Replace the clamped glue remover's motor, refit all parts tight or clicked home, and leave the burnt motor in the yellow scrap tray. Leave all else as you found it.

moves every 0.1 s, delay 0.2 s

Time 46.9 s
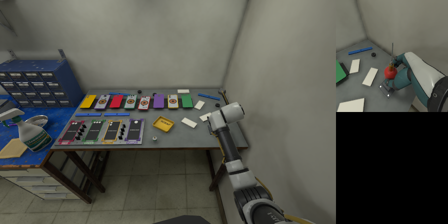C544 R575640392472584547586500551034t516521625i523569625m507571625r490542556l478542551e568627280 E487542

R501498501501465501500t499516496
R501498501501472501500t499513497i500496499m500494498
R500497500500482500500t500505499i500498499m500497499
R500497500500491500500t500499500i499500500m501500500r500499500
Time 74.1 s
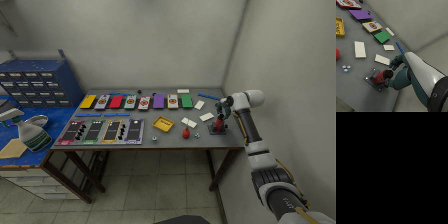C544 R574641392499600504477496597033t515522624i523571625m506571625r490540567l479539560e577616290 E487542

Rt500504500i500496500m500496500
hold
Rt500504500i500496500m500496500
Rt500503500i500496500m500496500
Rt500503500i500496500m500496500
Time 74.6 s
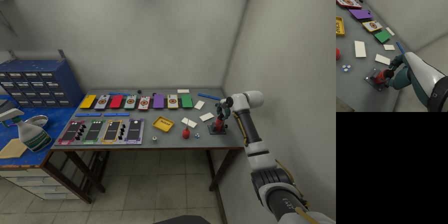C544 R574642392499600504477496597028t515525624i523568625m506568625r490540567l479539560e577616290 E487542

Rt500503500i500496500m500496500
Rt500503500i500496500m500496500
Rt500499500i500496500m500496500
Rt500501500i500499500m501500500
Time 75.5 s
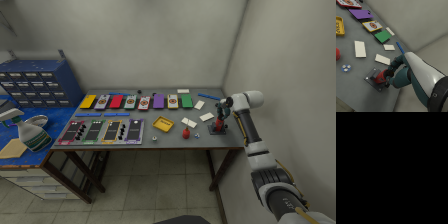C544 R574642392499600504477496597017t515530624i523562625m506562625r490540565l478539559e577616290 E487542

Rr500500497l501500498
Rr500500497l500500498
Rr500500497l500500498
R499497499
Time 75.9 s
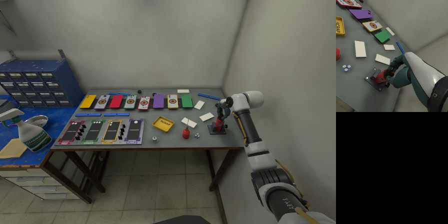C544 R574642392499600504477496597015t515531624i523561625m506562625r490540561l479540555e577616290 E487542

R499495499r500501497l500501498
R500492499
R499489499
R499487499m500485493r499501499l500501499
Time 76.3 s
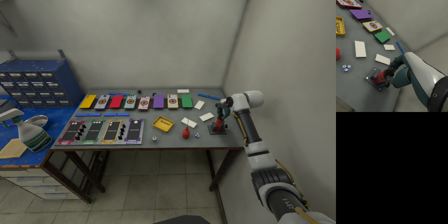C544 R574642392499600503477497597016t515531624i523561625m506562625r491541558l479540553e577616290 E487542

R499485499
R499485499
R499481499r500501499l500501499
R499484498
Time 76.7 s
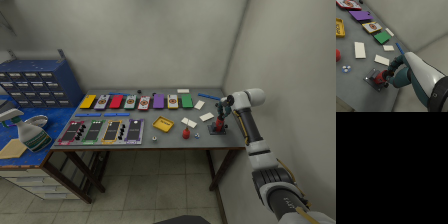C544 R574638391499600504477496597016t515531624i524561625m507562625r490542557l478541552e578615290 E487542

R500492498
R500499499
R500501499
R499500499
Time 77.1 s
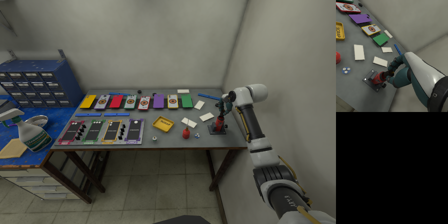C544 R574634392499600504477496597016t515531624i524561625m507562625r490542556l478542551e579614292 E487542

hold
hold
R493494499500499500500t503525491i498488496m498487494r500501500
R485491500500498500500t502522492i498489497m498488495
R467492503500496500500t502521493i498490497m499489495
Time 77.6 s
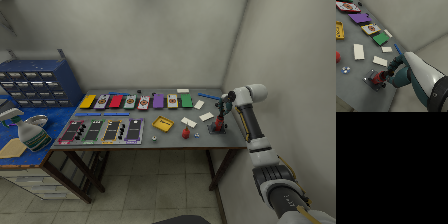C544 R574634392499600504477496597016t515531624i524561625m507562625r490542556l478542551e578614292 E487542

R449496505500494500500t502519493i499491497
R439497506500493500500t502518494m500490496
R438498506500493500500
R440498505500493500500t501517495i498492498m499491496
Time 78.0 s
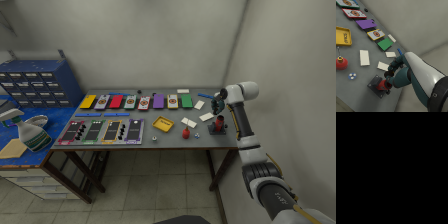C544 R561632393498600504472496596016t516530624i524561625m506562625r490543556l478542551e568616296 E487542

R440498505501492500500
R441497506501492500500m500491496
R440499506500493500500
R441505506500493500500i499492497
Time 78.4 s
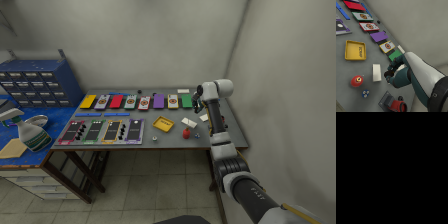C544 R537632396498600503461496592016t516530624i524561626m505562625r490543556l478542551e548617300 E487542

R442513505500493500500
R449525504501494500500
R456535503501495500500
R463543502500495500500
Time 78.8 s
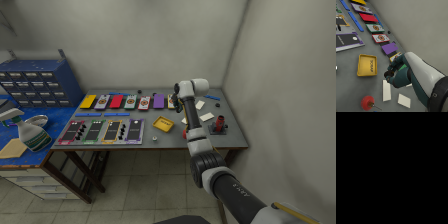C544 R512635399498600503452497588016t516530624i524561625m506561625r490543556l478542551e530613302 E487542

R469543503501496500500
R480540501
R490534500
R498524499500500500500
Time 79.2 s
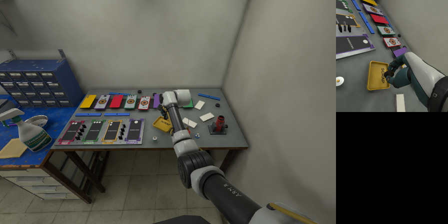C544 R496652400498600503446497584016t516530624i524561625m506562625r490543556l478542551e521611301 E487542

R500513499t500513496i499495498m500494497
R501504499t500504499i499498499m500498499
Rt500499500i500501500m500501500
Rt500497500i500503500m500503500
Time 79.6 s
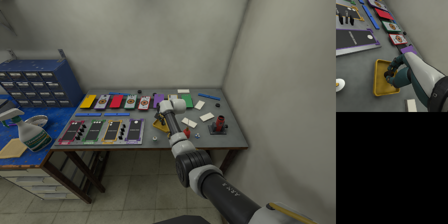C544 R493664401498600503445496583016t516530624i524561625m506562625r490543556l478542551e520610302 E487542

Rt500495500i500505500m500505500
Rt500491500i500511500m500510500r500498503l501498502
Rt500494500i500508500m500508500r500499503l501497504
Rr500498506l500498504
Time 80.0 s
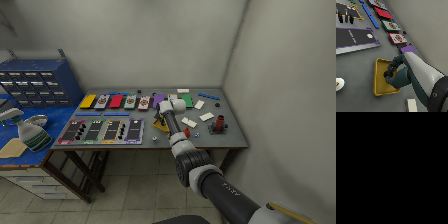C544 R493664401498600503445496584023t516527624i524564625m506565625r490543556l478542551e520610302 E487542

Rt499500500i499501500m500501500r500499504l500499503
hold
Rr500500502l500500502
Rr500500502
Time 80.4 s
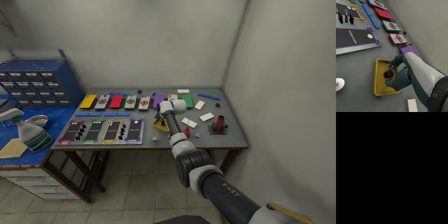C544 R493664401498600503445496584036t515521624i524572625m506573625r490541561l478540555e520610302 E487542

Rr500500502l500500502
Rr500500502
Rr500500502l501500502
R499497499
R499492499
R499486497500498500500l500500501
R496481491500492500500
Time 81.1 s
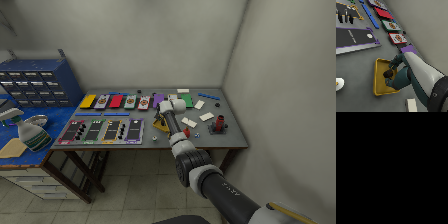C544 R493664401498600503445496584036t515521624i523572625m506573625r490541565l479539559e520610302 E487542

R494479484500485500500
R491484477500478500500
R490491473500473500500
R489496472500472500500
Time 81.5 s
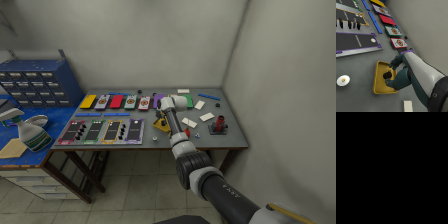C544 R492658397498600503436496577036t515521624i523572625m506573625r490541566l479539560e521612300 E487542

R489496472500472500500
R488496471500471501500
R488496471499471500500
R488496471499471500500
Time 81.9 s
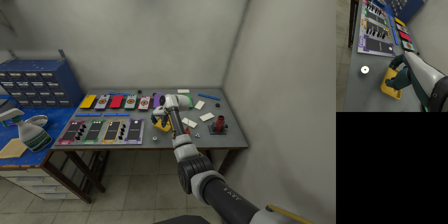C544 R488656388497600503414496551036t515521624i523572625m506573625r490541566l479539560e522614298 E487542

R489496472500472500500
R491500478500478500500
R494504485499486500500
R497504492499493500500
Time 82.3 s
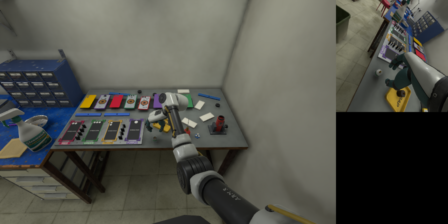C544 R484654375496600501400496507036t515521624i523572625m506573625r490541566l479539560e521614298 E487542

R498502497
R499500499
hold
R499499499
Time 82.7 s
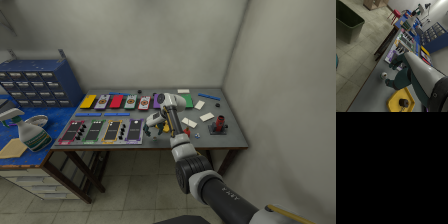C544 R482656371496600500400496494036t515521624i523572625m506573625r490541566l479539560e520613299 E487542

hold
hold
hold
R501502497
R502507495
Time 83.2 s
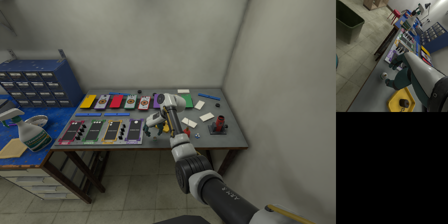C544 R482657371496600500400496494036t515521624i523572625m506573625r490541566l479539560e520613299 E487542

R502512496
R500515497
R500514498
R500510499
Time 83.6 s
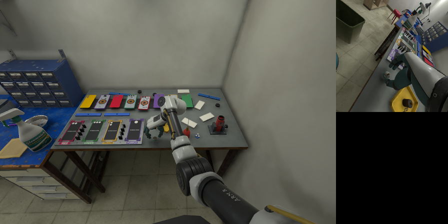C544 R483661370496600500400496494036t515521624i523572625m506573625r490541566l479539560e521615298 E487542

R499505499
hold
hold
hold
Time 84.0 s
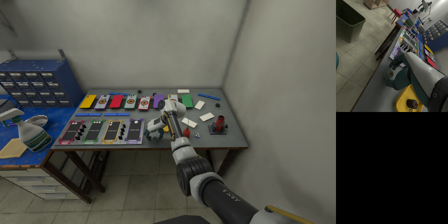C544 R483665370496600499400496494036t515521624i523572625m506573625r490541566l479539560e521615297 E487542

R500498499t500505500i500495500m500495500
hold
Rt500505500i500495500m500495500
Rt500504500i500495500m500495500
Rt500504500i500495500m500495500
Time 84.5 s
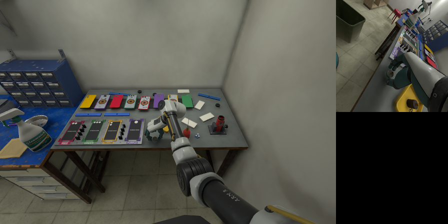C544 R483665370496600500400496494029t515524624i523569625m506569625r490541566l479539560e521615297 E487542

Rt500504500i500495500m500495500
Rt500504500i500495500m500495500
Rt500499500i500495500m500500499
Rt500505499i500498500m500498499
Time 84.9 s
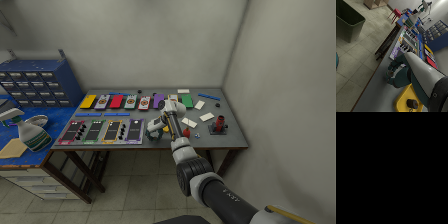C544 R483665370496600500400496494020t515528625i524563626m506564626r490541566l479539560e521615297 E487542

Rt501512496i499497498m500495497r500500498l500500498
Rt501515496i499497498m500494498r500500497l501500497
Rt501513496i499495498
R499498499t501512497i499494498m499493498r500500497l501501497
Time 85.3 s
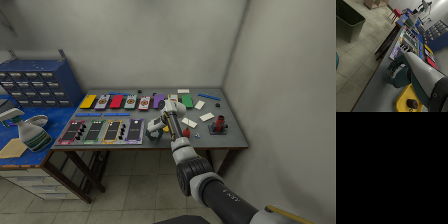C544 R483665370496600500400496494017t515530624i524562625m506563625r490541565l478539559e521615297 E487542

Rr500500497
Rt501512497l500500498
R499497499t501513496i499494498r500500497l500500498
R499492499t501514496l500500498
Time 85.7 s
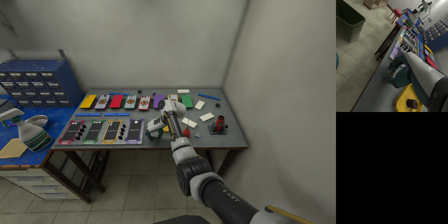C544 R483665370496600500400496494017t515530624i524562625m506563625r490541561l479540555e521615297 E487542

R500485500r500501497l500501498
R503474502500502500500i499493498m500493497l500501498
R507465505500504500500
R516459513500508500500r499501498l500501499
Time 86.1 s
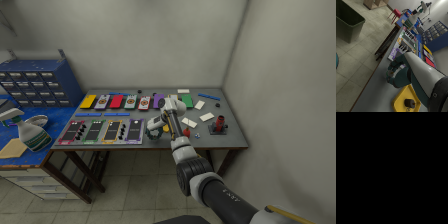C544 R483661370496600500400496494017t515530624i524562625m506562625r490541558l479541553e521615297 E487542

R526456520500512500500
R533456524500516500500t501515496m500492497r499501499
R536461523500518500500t501517495i499492498
R543469521500520500500r500501500
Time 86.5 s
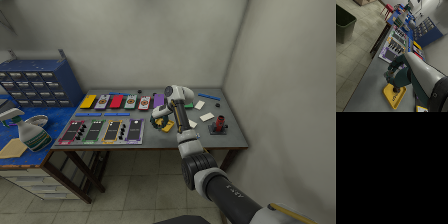C544 R491644377496600500400496508016t515530624i524561625m506562625r490542556l478542551e525613301 E487542

R548477519500522500500
R553487516500524500500m500491497
R555494513500525500500
R557498512500525500500
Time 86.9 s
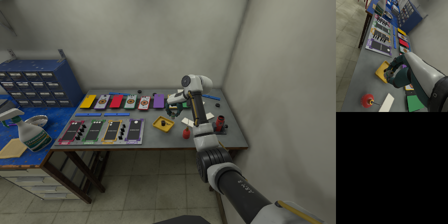C544 R510633387496600501408496538016t515530624i524561625m506562625r490543556l478542551e536611305 E487542

R557499512500525500500
R557499512500525499500
R556499510500525499500
R557498506500525499500
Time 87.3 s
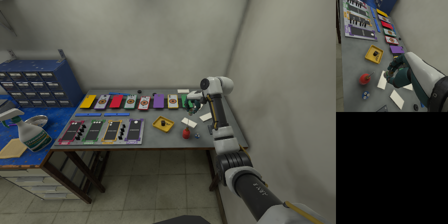C544 R534633393496600502428496569016t515530624i524561625m506562626r490543556l478542551e552613303 E487542

R557498501500524500500
R558498494501524500500
R554499488501522499500
R541502488500516499500
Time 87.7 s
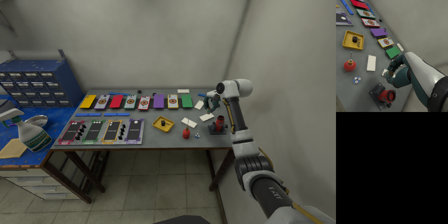C544 R559633395497600503457496590016t515530624i524561625m506562626r490543556l478542551e566613299 E487542

R524504492500510500500
R509504496
R502502499
R499500499500500499500t503517495i498492497
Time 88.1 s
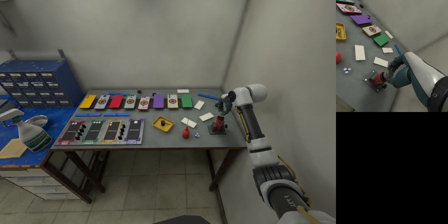C544 R574634392498600504477496597016t515530624i524561625m506562626r490543556l478542551e578614292 E487542

hold
hold
hold
hold
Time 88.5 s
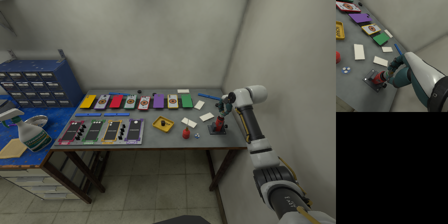C544 R574635392499600504477496597016t516530624i524561625m506562626r490543556l478542551e579614291 E487542

R499501499500500499500
R498504499500500498500
R498504499501500498500
R499503499
R499503499
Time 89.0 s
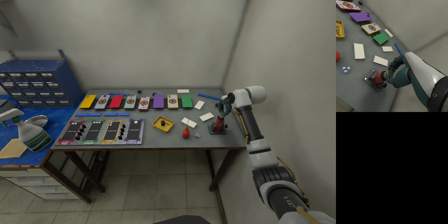C544 R574636392500600504477496597016t516530624i524561625m506562626r490543556l478542551e578615291 E487542

R499503499
hold
R499502499
hold
